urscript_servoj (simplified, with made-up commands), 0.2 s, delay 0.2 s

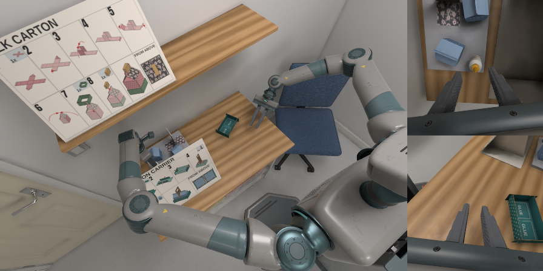R joints 89 42 -115 92 -38 50 -90, 564 -114 104, -25 69 -69, 94 34 0, 25. L joints 99 47 -117 65 -75 74 -64, 712 479 148, 0 -1 -100, -98 -20 0, 56. Torso joints 782. Base. Camera 182 366 1100, 44 -18 -88, -56 -82 -11
right: servoj([1.5460, 0.7354, -2.0153, 1.6119, -0.6643, 0.8686, -1.5767])
right: rq_move(205)
left: servoj([1.7298, 0.8232, -2.0377, 1.1408, -1.3142, 1.2919, -1.1128])
left: rq_move(144)
set_torso([0.782])
set_base([0.000, 0.000, 0.0000])

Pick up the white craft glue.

left: servoj([1.6971, 0.8152, -2.0415, 1.1389, -1.3274, 1.2601, -1.0947])
left: rq_move(164)
set_base([0.000, 0.000, -0.0005])
